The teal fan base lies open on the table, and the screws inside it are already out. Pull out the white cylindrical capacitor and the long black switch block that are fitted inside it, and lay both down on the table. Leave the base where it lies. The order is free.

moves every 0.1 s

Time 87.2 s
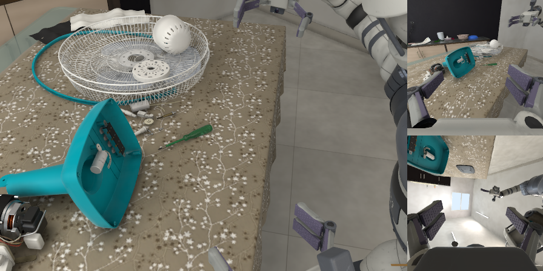C539 R533584436465529411594509466120e607605501 L517605327453515587588505546120e599624249

hold
R497499498499500503500
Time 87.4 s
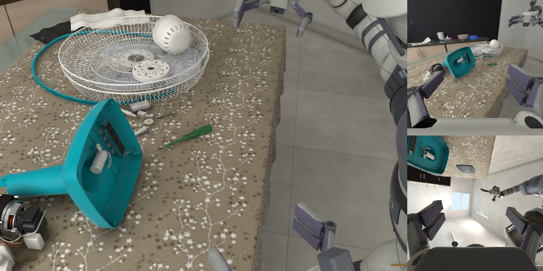C539 R533584436465529411594509466120e607605501 L517605327453514587588505546120e599624249

R491498494496500507486
R481497486492500513500
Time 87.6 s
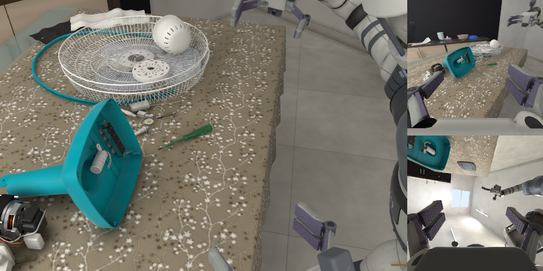C539 R530584435464524410593513466116e607606501 L517605327453515587588505546120e599624249

R472496479487500520472
R462496474484503526500
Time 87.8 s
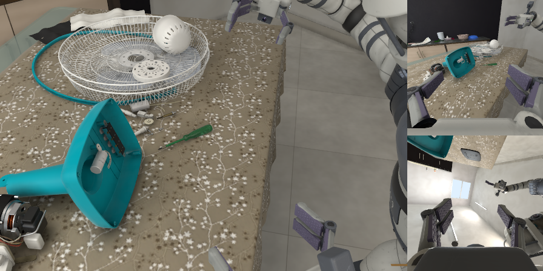C539 R524583430462510408591524465092e605607501 L517605327453515587588505547120e599624249

R456497473483508528485
R451501472485514526500
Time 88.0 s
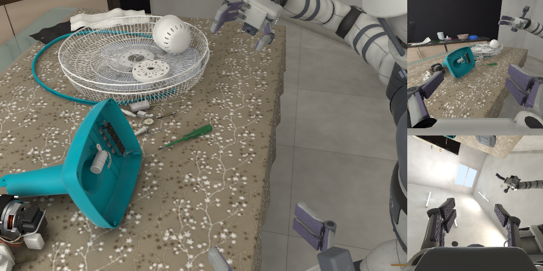C539 R515582424456492410583536457078e600611500 L517605327453515587588505547120e599624249

R447505472487520523482
R445511473492525518500
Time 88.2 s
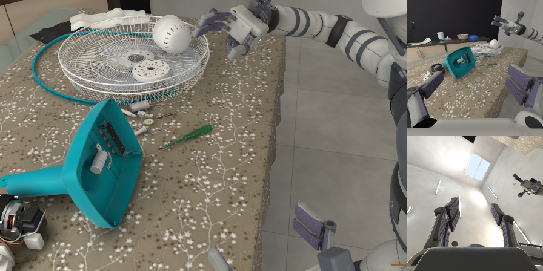C539 R505583419447478418570544443064e593616498 L517605327453515587588505547120e599624249

R446517474497529513484
R449522475503531508500
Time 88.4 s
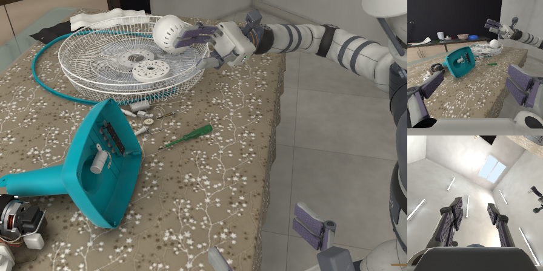C539 R494587414434472430554548430051e585621495 L517605327453515587588505547120e599624249

R451526475509531504486
R456530477514530499500
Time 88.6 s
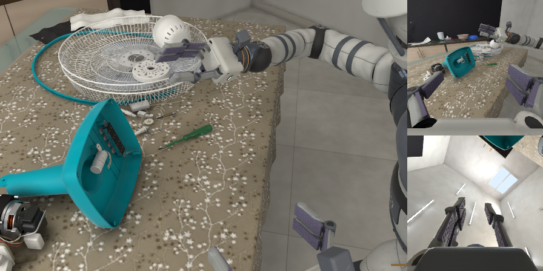C539 R484592409422475443538554425039e577620491 L517605327453515587588505547120e599624249

R460535478520529495492
R466538480524526491500
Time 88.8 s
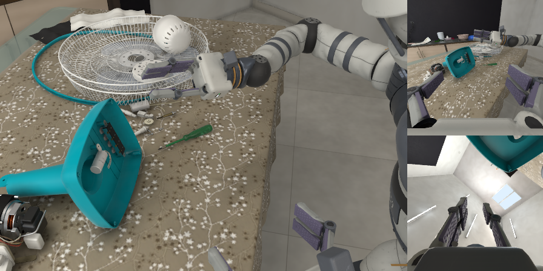C539 R476599404412485456526563426033e569613486 L517605327453515587588505547120e599624249

R470539481527523488500
R475538482529520486500
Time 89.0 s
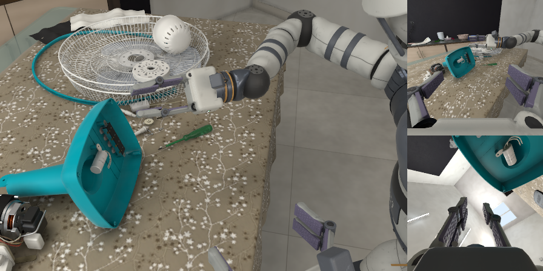C539 R471607400405499468521573435033e562605479 L517605327453515587588505547120e599624249

R480537483531517485500
R484536484533514484500
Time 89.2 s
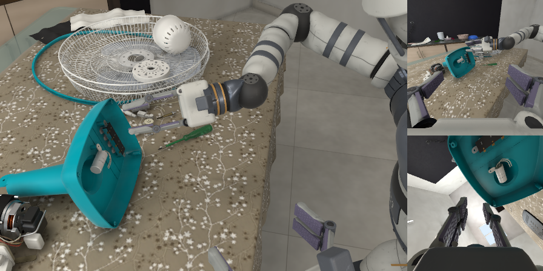C539 R467614397403514479522583449033e556597470 L517605327453515587588505547120e599624249

R487535485534512483500
R491532486533509482500
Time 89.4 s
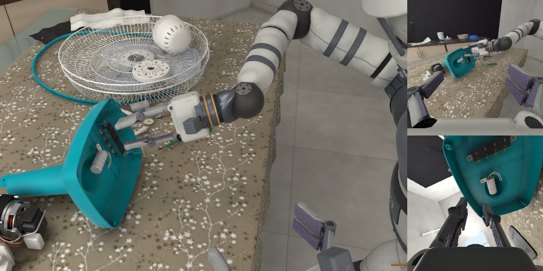C539 R464621394404527491529590467033e552590460 L517605327453515587588505547120e599624249

R494529487532507482500
R496523490527505485500
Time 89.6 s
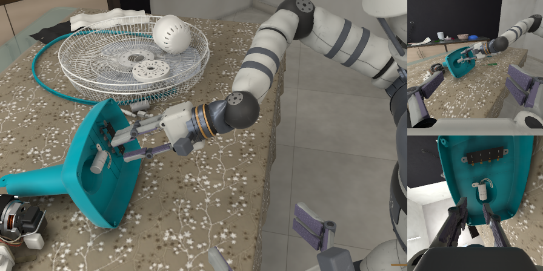C539 R463627392408539502538591485033e549585449 L517605327453515587588505547120e599624249

R498516492520503489500
R499509495511502493500
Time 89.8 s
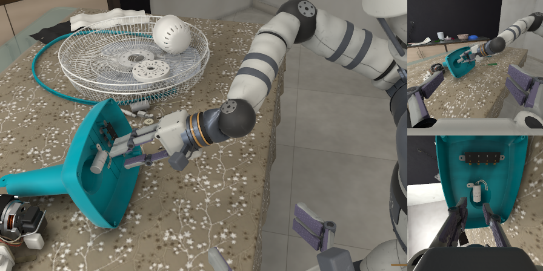C539 R463630390411544509544590496033e548584441 L517605327453515587588505547120e599624249

R500504499505501497500
R500500500
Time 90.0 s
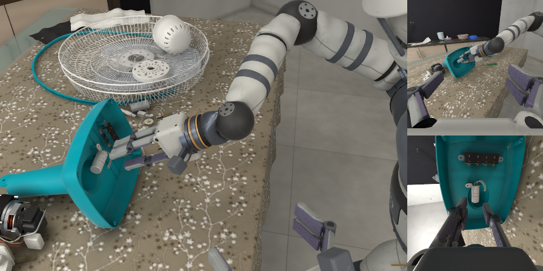C539 R463630390412545510545589497033e548584439 L517605327453515587588505546120e599624249

hold
hold
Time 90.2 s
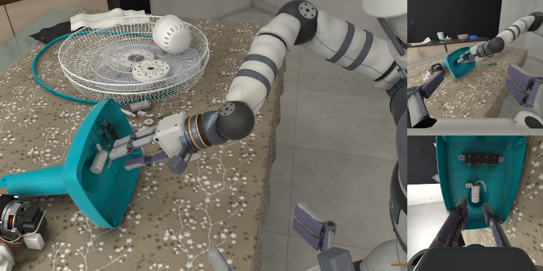C539 R463630390411545510545589497033e548583439 L517605327453515587588505546120e599624249

R496502500
R491505501
